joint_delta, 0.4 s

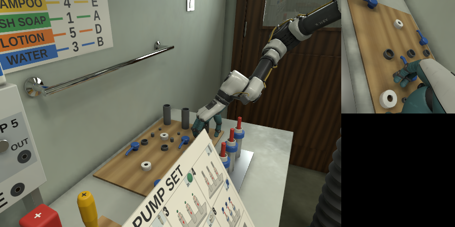R joints -36 60 104 14 -34 60, 323 -498 45, 0 -1 -100, 94 -34 0, 55, tips 15 12 125, 24 82 125, 6 81 125, -10 40 66, -21 39 59. Torso joints 374. Base. Camera 891 59 515, -53 -73 -43, -81 59 -3

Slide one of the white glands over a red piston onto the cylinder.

R520472487514500460490t500505500i500495500m500495500r500500499l499500500 B500500500
